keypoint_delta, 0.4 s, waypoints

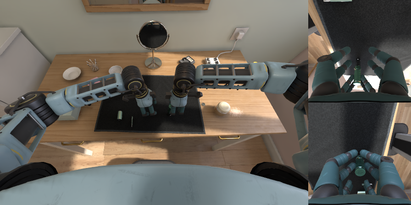R 99 529 272, 0 100 0, 0 0 -100, 4, tips 19 -12 129, 19 8 128, -19 18 131, -19 -17 131. L -15 539 278, 26 97 1, 0 -1 100, 40, tips 19 28 131, 19 -28 131, -19 -28 131, -19 28 131. Base. Head 0 60. Camera 617, 0 87 49, 100 0 0

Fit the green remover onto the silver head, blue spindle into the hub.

R500498500500500504500500495t500499500i500500500m500490497r500509498 L500500500500500505500500496i500499500m500500500r500500500 B500500500 E499500
